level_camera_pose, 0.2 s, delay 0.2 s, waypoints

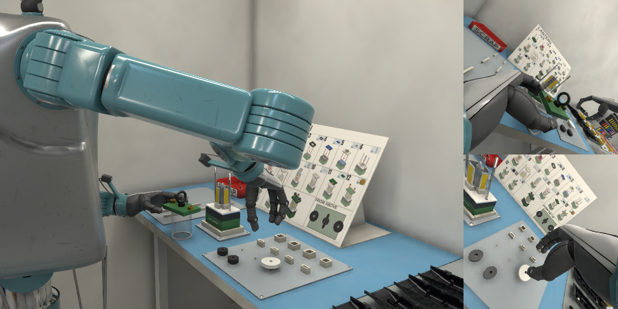R 74 352 940, 2 100 0, 75 -2 66, 44, tips 15 19 124, 23 78 126, 6 78 125. L -158 386 1138, 70 0 -72, -72 0 -70, 68, tips 15 -6 124, 24 -88 125, 6 -88 125. Base. Camera 455, 0 21 98, 100 -1 0
R519588485502600500575498566044t500500500i500500500m500500500 L461597534570500428428500430068t500500500i500500500m500500500 B500500500

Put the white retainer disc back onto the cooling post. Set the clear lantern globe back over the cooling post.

R522598480501600500583500556052t500494500i500502500m500502501 L463600532569500428428500431067 B499500500
